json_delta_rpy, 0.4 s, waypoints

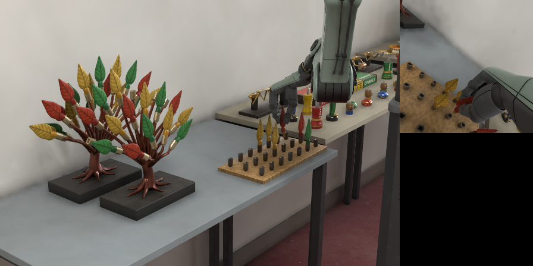R 388 -477 128, 1 -2 -100, 98 -18 1, 1, tips 19 47 148, 31 67 150, 8 67 150, -13 49 74. Camera -334 1429 780, 45 -83 -33, -88 -47 -1

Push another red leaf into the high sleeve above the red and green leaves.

{"arm": {"position": {"x": 36.3, "y": 32.9, "z": 75.6}, "rotation": {"roll": 1.0, "pitch": 0.6, "yaw": -0.5}, "grip": 0.00, "thumb": {"thumb_x": 1.0, "thumb_y": 10.0, "thumb_z": -3.1}, "index": {"index_x": -1.1, "index_y": -5.2, "index_z": -1.7}, "middle": {"middle_x": -0.7, "middle_y": -4.2, "middle_z": -1.7}, "ring": {"ring_x": 0.0, "ring_y": 1.3, "ring_z": -4.0}}}
